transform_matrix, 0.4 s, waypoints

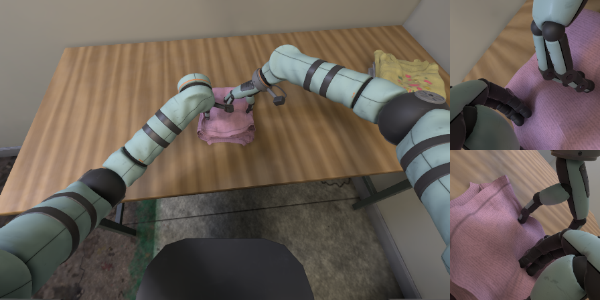R 581 -47 21, 1 4 -100, 11 99 4, 43, tips 12 12 105, 18 67 106, 3 68 105. L 582 55 19, 3 0 -100, -100 -3 -3, 44, tips 13 -11 104, 17 -68 105, 3 -68 105. Base. Head 0 52. Camera 143 -1 530, 49 0 -87, 0 -100 0
right matrix: -0.994 0.106 0.008 0.581 0.106 0.994 0.035 -0.047 -0.004 0.036 -0.999 0.021; gripper: 0.043; thumb: 0.012 0.012 0.105; index: 0.018 0.067 0.106; middle: 0.003 0.068 0.105
left matrix: 0.031 -0.999 0.034 0.582 -1.000 -0.031 0.004 0.055 -0.002 -0.034 -0.999 0.019; gripper: 0.044; thumb: 0.013 -0.011 0.104; index: 0.017 -0.068 0.105; middle: 0.003 -0.068 0.105
base: 0.000 0.000 0.000
head: 0.000 0.906

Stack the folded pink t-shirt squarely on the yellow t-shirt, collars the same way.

right matrix: -0.994 0.106 0.007 0.581 0.106 0.994 0.035 -0.047 -0.004 0.035 -0.999 0.020; gripper: 0.044; thumb: 0.013 0.010 0.105; index: 0.018 0.068 0.106
left matrix: 0.029 -0.999 0.034 0.581 -1.000 -0.029 0.000 0.055 0.001 -0.034 -0.999 0.017; gripper: 0.046; thumb: 0.013 -0.008 0.105; index: 0.017 -0.067 0.105; middle: 0.003 -0.067 0.105
base: -0.014 -0.007 0.008
head: -0.002 0.906
